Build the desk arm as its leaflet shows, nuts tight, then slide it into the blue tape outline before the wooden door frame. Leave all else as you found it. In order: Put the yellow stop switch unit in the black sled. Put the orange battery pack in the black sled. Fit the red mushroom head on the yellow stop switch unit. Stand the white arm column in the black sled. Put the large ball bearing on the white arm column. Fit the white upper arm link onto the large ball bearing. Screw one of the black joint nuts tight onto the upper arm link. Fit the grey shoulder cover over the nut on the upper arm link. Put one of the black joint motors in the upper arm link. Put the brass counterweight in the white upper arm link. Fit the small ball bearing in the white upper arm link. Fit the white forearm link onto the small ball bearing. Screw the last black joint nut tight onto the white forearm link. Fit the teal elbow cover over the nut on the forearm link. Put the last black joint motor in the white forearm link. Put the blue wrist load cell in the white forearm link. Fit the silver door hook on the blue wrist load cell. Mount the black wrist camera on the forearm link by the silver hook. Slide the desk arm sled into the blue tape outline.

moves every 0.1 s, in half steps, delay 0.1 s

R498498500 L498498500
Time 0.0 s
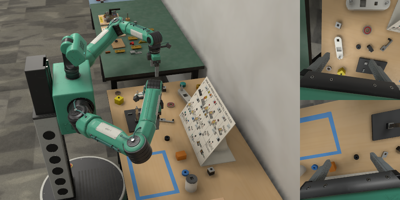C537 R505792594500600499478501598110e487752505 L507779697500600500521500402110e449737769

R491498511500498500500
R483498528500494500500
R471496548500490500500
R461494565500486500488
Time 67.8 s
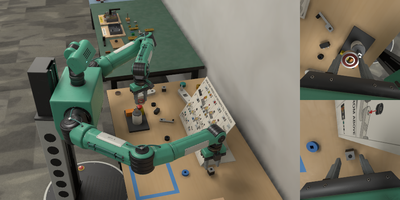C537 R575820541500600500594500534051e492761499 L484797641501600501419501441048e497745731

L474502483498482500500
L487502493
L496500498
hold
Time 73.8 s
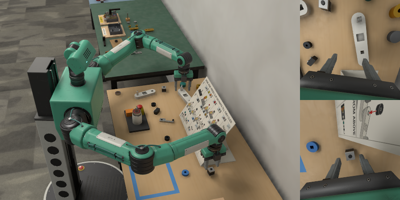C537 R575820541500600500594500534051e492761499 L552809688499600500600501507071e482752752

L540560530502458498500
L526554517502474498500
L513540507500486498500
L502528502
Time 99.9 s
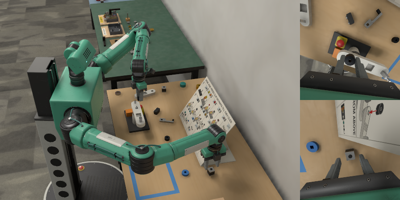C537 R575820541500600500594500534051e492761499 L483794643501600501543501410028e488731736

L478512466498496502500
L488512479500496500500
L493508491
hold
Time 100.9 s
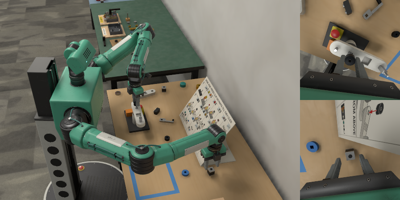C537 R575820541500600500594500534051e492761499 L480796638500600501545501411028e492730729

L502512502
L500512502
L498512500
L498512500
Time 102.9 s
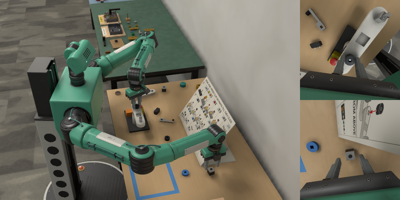C537 R575820541500600500594500534051e492761499 L481801638500600501408500462028e499745729

L498504500500606502500
L498504500500606502500
L498504500500606502500e508528499
L498504500500606502500
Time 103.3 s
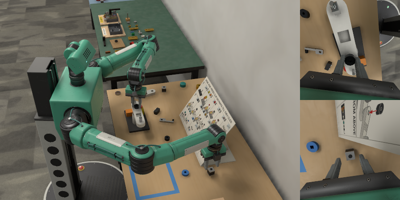C537 R575820541500600500594500534051e492761499 L481802638500600501408500540028e501751728

L498504500500606502500
L498504500500606502500
L498504500500608502500e506528499
L498504500500606502500
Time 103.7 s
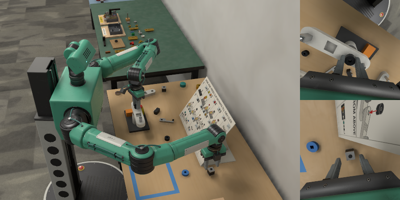C537 R575820541500600500594500534051e492761499 L481802638500600501457499590028e502756728

L498504500500604502500
L498504500500606502500
L498504500500606502500e505530493
L498504500500608502500
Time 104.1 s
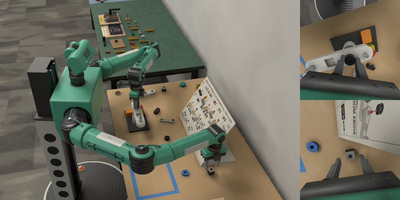C537 R575820541500600500594500534051e492761499 L481802638500600501535499594028e503761727

L498504500500608502500e498498504
L498504500500606502500e496488504
L498504500500606502500
L498504500500600502500
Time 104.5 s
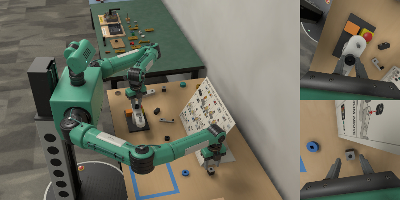C537 R575820541500600500594499534051e492761499 L481802638500600501595500530028e503762726

L498504500500562502500
hold
L498504500500504500500
hold
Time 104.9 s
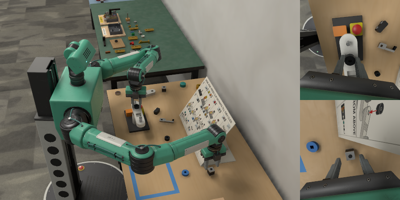C537 R575820541500600500594500534051e492761499 L481802638500600501600500494028e504764726

L498504500500500502510
hold
L498502500500492500500
L496498500500456498500
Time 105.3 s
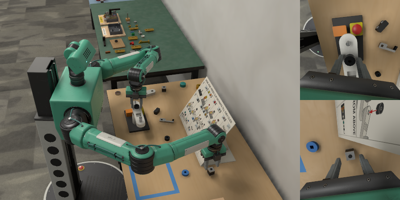C537 R575820541500600500594500534051e492761499 L481802638499600501600501493038e504765726

L496498500500416498500e495480509
L498498500500400498500
L498498502500396498500
L498498502500394498500e493476509
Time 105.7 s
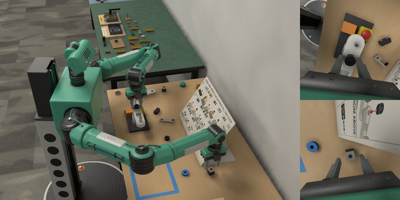C537 R575820541500600500594500534051e492761499 L481802638500600501590500544038e503761726

L498498500500394498500
L498498500500394498500
L498500500500396500500e493478507
L498498500500394500500
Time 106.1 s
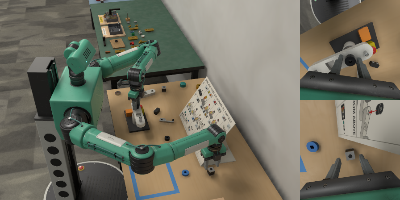C537 R575820541500600500594500534051e492761499 L481802638500600501519499598038e501754728

L498498500500396498500
L498498500500394498500e493476505
L498498502500396500500
L498498500500396500500
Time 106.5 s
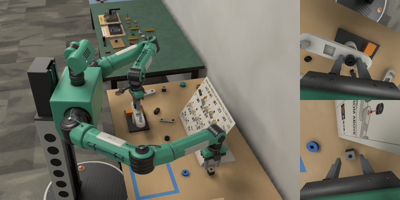C537 R575820541500600500594500534051e492760499 L481802638500600501450499587038e500750729

L498498500502394498500e494474499
L498498500502394498500
L498498500500396498500e490474503
L498498500500396500500
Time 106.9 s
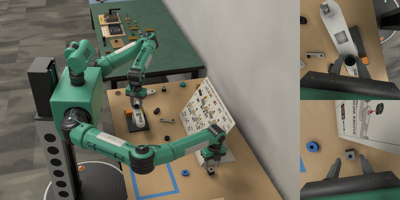C537 R575820541500600500594500534051e492761499 L481802638500600501401500514038e498743729

L498498500500396500500
L498498500500396498500e490472499
L498498502500394498500
L498498500500394498500
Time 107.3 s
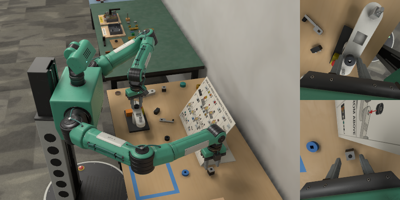C537 R575820541500600500594500534051e492760499 L481802638500600501422501438038e496736729

L498498500500396500500e488472499
L498498500500394500500
L498498500500396498500
L498498500500396498500e488470497
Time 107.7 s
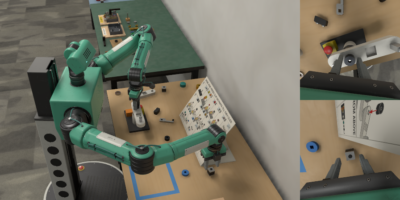C537 R575820541500600500594500534051e492761499 L481802638499600501481501402038e494731728

L498498500500394498500
L498498500500396498500
L498498500500400498500e483468496
L498498500500430500500
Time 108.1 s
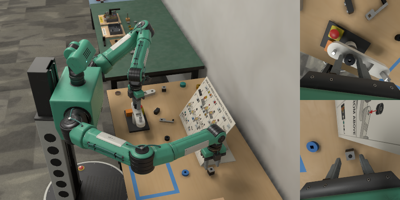C537 R575820541500600500594500534051e492761499 L481802638500600501566501425038e490722727

L498498500500464500500
hold
hold
L498498502500500500500
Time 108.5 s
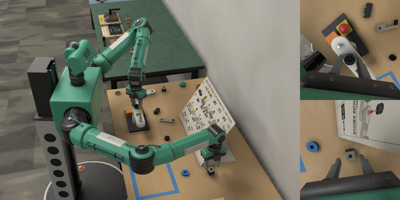C537 R575820541500600500594500534051e492761499 L481802638499600501583501444038e489721726

L498498502500500500462
hold
hold
hold
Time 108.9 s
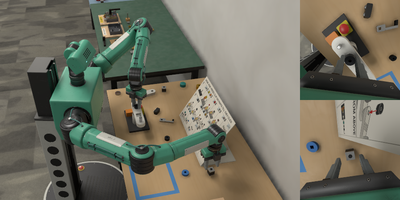C537 R575820541500600500594500534051e492761499 L481802638499600501583501444028e489721727

L498500500500524500500
L498500500498568500500
L498500500498598500500
L498500500500606500500e517534504
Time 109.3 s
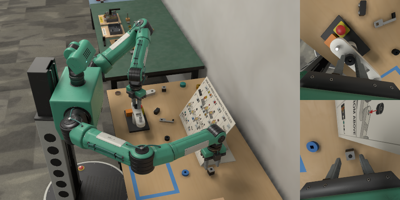C537 R575820541500600500594500534051e492761499 L481802638500600501559501419028e491726728

L498500500500606502500
L498500500500608502500
L498500500500606502500e514532502
L498500500500606502500
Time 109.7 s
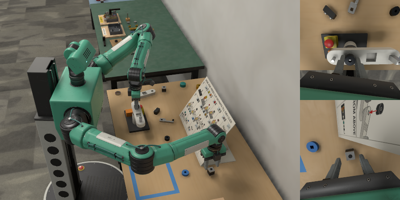C537 R575820541500600500594500534051e492761499 L481802638500600501481501402028e494732729

L498500500500608502500
L498500500500606502500e514534500
L498500498500606502500
L498500498500606502500e512528499
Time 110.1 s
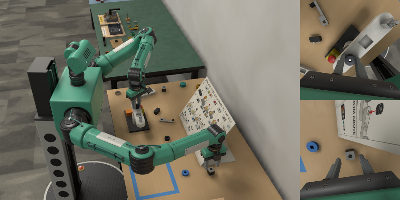C537 R575820541500600500594500534051e492761499 L481802638500600501415501447028e497739729

L498500498498606502500
L498500498498606502500
L498500498498606502500e508530501
L498500498500608502500
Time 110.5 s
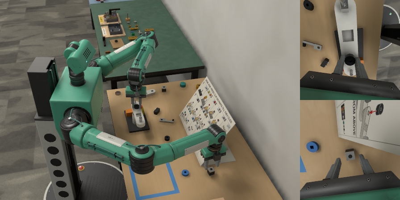C537 R575820541500600500594500534051e492760499 L481802638500600501404500526028e499745729

L498500500500606502500
L498500500500606502500
L498500500500606502500e506524497
L498500500500606502500
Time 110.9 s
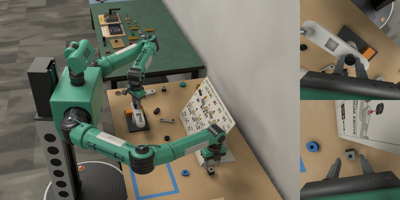C537 R575820541500600500594500534051e492761499 L481802638500600501445499584028e500750729

L498500500500606502500
L498500500500606502500
L498500500500606502500e506526497
L498500500500608502500
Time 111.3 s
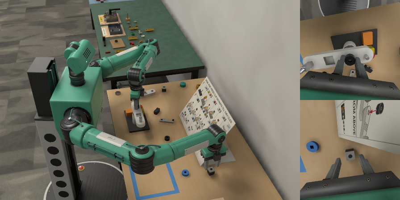C537 R575820541500600500594500534051e492761499 L481802638500600501533499594028e502757728

L498500500500608502500
L498500500500606502500
L498500500500606502500e505526493
L498500500500606502500
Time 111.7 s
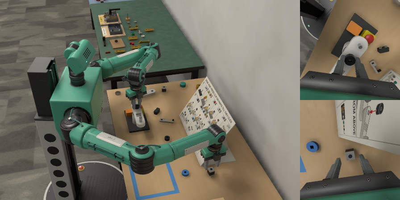C537 R575820541500600500594500534051e492761499 L481802638500600501587500549028e503762727

L498500500500582502500
L498500500500540502500
hold
hold
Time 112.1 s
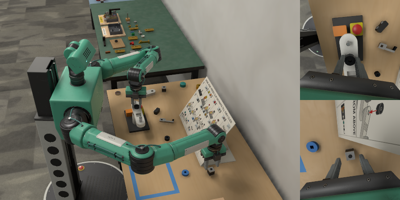C537 R575820541500600500594500534051e492760499 L481802638500600501600500492028e504765725

L498500500500500500510
hold
hold
hold
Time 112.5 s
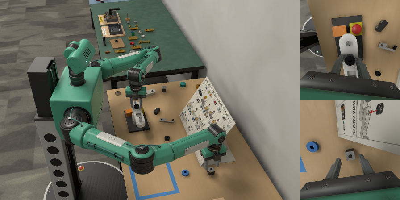C537 R575820541500600500594500534051e492760499 L481802638500600501600500492038e504765725

L498498500500492500500
L498498500500454500500e496488504
L498498500500414500500
L496498502500398498500
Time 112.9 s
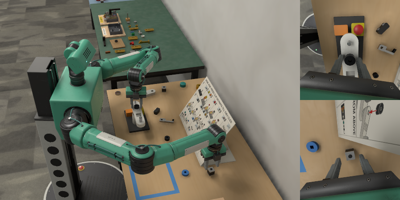C537 R575820541500600500594500534051e492761499 L481802638499600502598500517038e504763726

L498498502500396498500e493478509
L498500500500396498500
L498498500500396498500e493474509
L498498500500396498500
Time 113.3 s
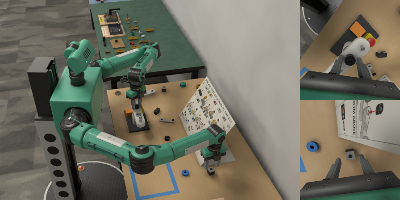C537 R575820541500600500594500534051e492760499 L481802638500600501564499577038e503759727

L498498500500396498500
L498498500500396498500
L498498502500394500500e491474505
L498498500500394500500
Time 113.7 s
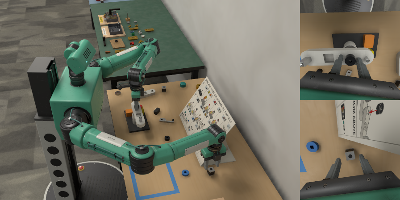C537 R575820541500600500594500534051e492761499 L481802638500600501479499598038e501752728

L498498500500396498500
L498500500500394498500
L498500502500396500500e490474501
L498498500500396500500
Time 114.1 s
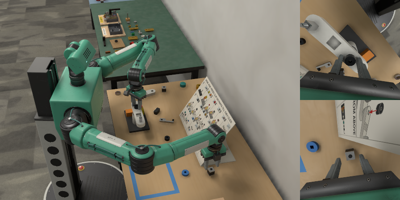C537 R575820541500600500594500534051e492761499 L481802638500600501420499560038e500748729

L498498500500396498500
L498498500500396498500
L498498500500396500500e490472499
L496498500500394500500
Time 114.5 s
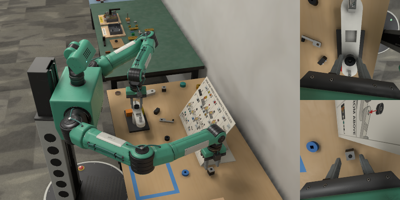C537 R575820541500600500594500534051e492761499 L481802638500600501401500484038e498742729

L498498500500396498500
L498498500500396498500e490474499
L498498502500396500500
L498498500500394500500
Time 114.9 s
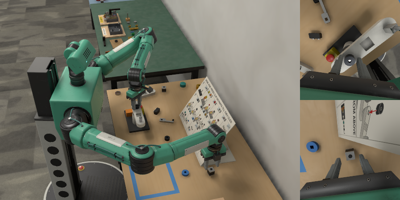C537 R575820541500600500594500534051e492761499 L481802638500600501452501412038e495734729

L498498500500394500500e488470497
L498498500500394498500
L498498500500394498500
L498498500500394500500e485470496
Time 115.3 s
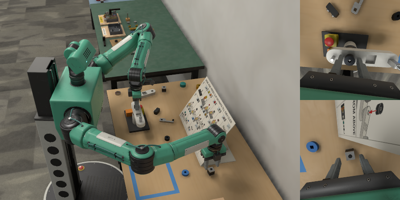C537 R575820541500600500594500534051e492760499 L481802638500600501531501405038e492727728

L498498500500400500500
L498498500500430498500
L498500502500464498500
L498500502500486500500
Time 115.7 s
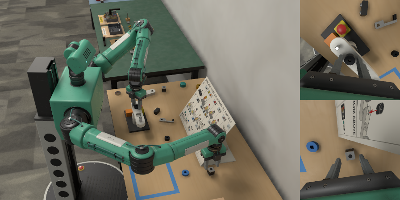C537 R575820541500600500594500534051e492761499 L481802638500600501581501441038e489722727

L498498500500496500500
hold
L498498500500502500462
hold
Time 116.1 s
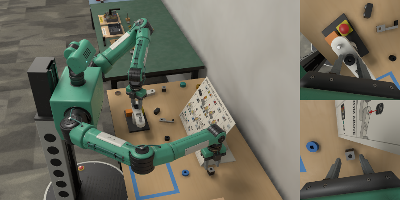C537 R575820541500600500594500534051e492761499 L481802638500600501583501444037e489722727

hold
hold
L498500500500506500500
L498500500500544500500
